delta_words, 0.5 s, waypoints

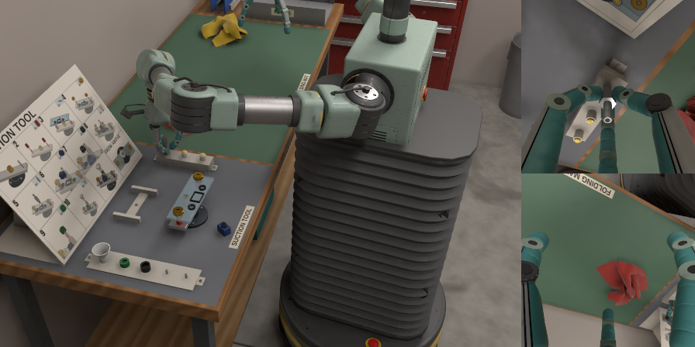R 22 725 1621, 0 100 0, -36 0 -93, 142, tips 0 -82 147, 71 41 147, -71 41 147. L -256 932 1286, 0 100 0, -70 0 72, 14, tips 0 14 147, 14 -8 147, -13 -8 147. Base. Camera 1784, 0 63 78, 100 0 0

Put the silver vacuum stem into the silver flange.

R right 0 L up 12 close 14t500490495i486508492m514508492 B500500500
